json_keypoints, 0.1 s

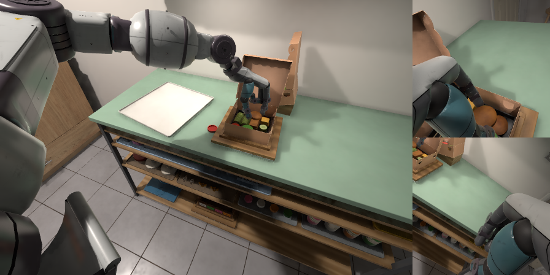R 522 -250 292, 1 0 -100, 93 38 1, 22, tips 21 36 153, 30 80 154, 6 79 154. L 742 310 134, -16 -32 -93, -92 39 3, 22, tips 23 -28 154, 22 -86 155, 9 -55 85. Base. Head 44 44. Camera 216 57 538, 52 50 -69, 69 -72 0
{"right": {"points": [521.2, -250.2, 411.9, 502.3, -258.1, 291.8, 541.5, -242.2, 292.0], "thumb": [21.3, 36.4, 153.0], "index": [30.2, 79.5, 154.4], "middle": [6.3, 78.8, 154.3]}, "left": {"points": [761.0, 349.0, 246.2, 722.3, 318.5, 134.8, 760.9, 302.2, 133.7], "thumb": [22.6, -27.8, 153.6], "index": [22.4, -85.8, 154.6], "middle": [8.6, -54.5, 84.8]}, "base": [0.0, 0.0, 0.000], "head": [0.767, 0.767]}

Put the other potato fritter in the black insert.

{"right": {"points": [520.9, -250.0, 412.0, 502.0, -257.8, 291.9, 541.2, -241.9, 292.1], "thumb": [21.4, 36.5, 153.0], "middle": [6.3, 78.9, 154.2]}, "left": {"points": [768.8, 328.2, 242.4, 736.8, 294.9, 130.9, 761.2, 283.8, 130.4], "thumb": [23.0, -31.3, 153.1], "index": [22.8, -82.1, 154.0], "middle": [8.6, -54.6, 85.0]}, "head": [0.766, 0.766]}
